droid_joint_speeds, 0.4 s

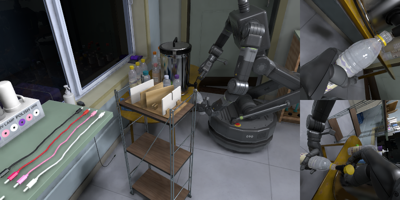R joints 38 24 -75 130 -6 -76 1, 358 23 572, 47 -16 -87, 31 95 0, 23, tips 14 28 124, 24 66 125, 6 68 125, -10 43 56, -22 42 51. L joints 29 21 -74 47 10 43 115, 350 10 352, -14 -99 -7, -94 12 32, 25, tips 17 -20 125, 23 -73 127, 6 -48 117, -12 -53 118, -28 -90 109. Torso joints 98. Base. Camera 531 1556 1278, 13 -85 -51, -99 -12 -6

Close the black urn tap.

[0.00, 0.00, 0.00, 0.00, 0.00, 0.00, 0.00, 0.91, 0.000, 0.000, 0.000, 0.000, 0.000, 0.000, 0.000, 0.000, 0.000, 0.000, 0.000, 0.000, 0.000, 0.000, 0.000, 0.00, 0.00, 0.00, 0.00, 0.00, 0.00, 0.00, 0.89, 0.000, 0.000, 0.000, 0.000, 0.000, 0.000, 0.000, 0.000, 0.000, 0.000, 0.000, 0.000, 0.000, 0.000, 0.000, 0.000, 0.000, 0.000, 0.000]
